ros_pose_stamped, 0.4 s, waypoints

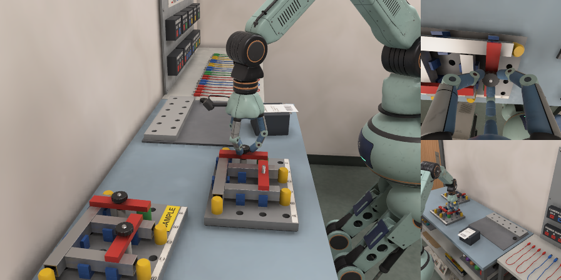R 447 303 939, -1 -1 -100, -42 -91 1, 26, tips 0 -21 146, 18 10 146, -18 10 147. Base. Camera 425 1221 1370, 11 -91 -41, -99 -12 0
pose: {position: {x: 0.4467, y: 0.3026, z: 0.9394}, orientation: {x: 0.976, y: -0.217, z: -0.003, w: 0.004}}
gripper: {position: 0.0260}
thumb: {thumb_x: 0.0000, thumb_y: -0.0212, thumb_z: 0.1462}
index: {index_x: 0.0181, index_y: 0.0104, index_z: 0.1456}
middle: {middle_x: -0.0182, middle_y: 0.0101, middle_z: 0.1466}
base: {forward: 0.0000, left: 0.0000, turn_left: 0.000}

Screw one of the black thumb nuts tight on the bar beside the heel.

pose: {position: {x: 0.4467, y: 0.3026, z: 0.9394}, orientation: {x: 0.936, y: -0.353, z: -0.004, w: 0.003}}
gripper: {position: 0.0227}
thumb: {thumb_x: 0.0000, thumb_y: -0.0209, thumb_z: 0.1457}
index: {index_x: 0.0178, index_y: 0.0102, index_z: 0.1454}
middle: {middle_x: -0.0179, middle_y: 0.0093, middle_z: 0.1463}
base: {forward: 0.0000, left: 0.0002, turn_left: 0.000}
